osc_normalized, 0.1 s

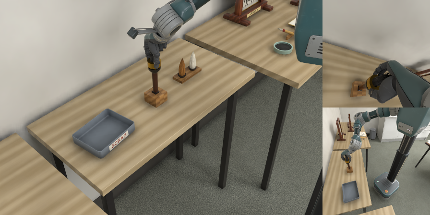R 530 -227 175, -1 0 -100, 63 -78 -1, 38, tips 16 21 124, 24 73 125, 6 74 125, -10 40 59, -21 40 53. Base. Camera 129 788 892, 27 -71 -65, -94 -33 -3

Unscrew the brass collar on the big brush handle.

[-0.001, 0.003, 0.001, 0.003, 0.004, 0.307, 0.53, -0.004, -0.019, 0.009, 0.001, 0.007, 0.004, 0.001, 0.007, 0.004, 0.000, 0.000, 0.000, -0.002, 0.006, -0.007, 0.000, 0.000, 0.000]
